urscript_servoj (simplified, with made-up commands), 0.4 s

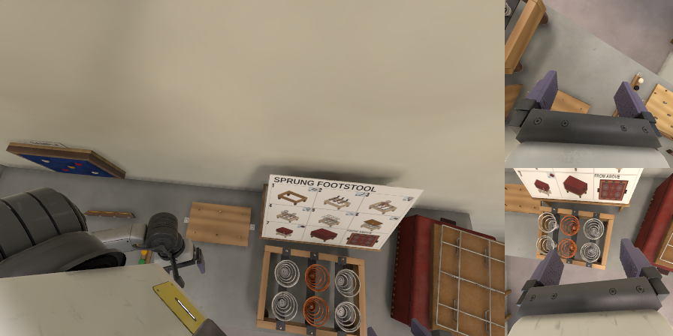R joints 74 90 -123 137 -141 25 17, 284 -314 392, 37 44 -82, 77 -64 0, 94. L joints -44 32 -21 134 -139 82 -93, 36 156 271, -33 -47 -82, -82 57 0, 94. Torso joints 662. Base. Camera 201 36 1005, 26 23 -94, 66 -75 0
right: servoj([1.3002, 1.5720, -2.1516, 2.3978, -2.4675, 0.4400, 0.2981])
right: rq_move(1)
left: servoj([-0.7711, 0.5634, -0.3738, 2.3471, -2.4237, 1.4348, -1.6246])
left: rq_move(0)
set_torso([0.662])
set_base([0.000, 0.000, 0.0000])

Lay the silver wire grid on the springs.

right: servoj([1.3009, 1.5719, -2.1508, 2.3978, -2.4657, 0.4407, 0.2971])
left: servoj([-0.7692, 0.5631, -0.3741, 2.3471, -2.4236, 1.4366, -1.6240])
set_base([0.073, -0.104, 0.1061])
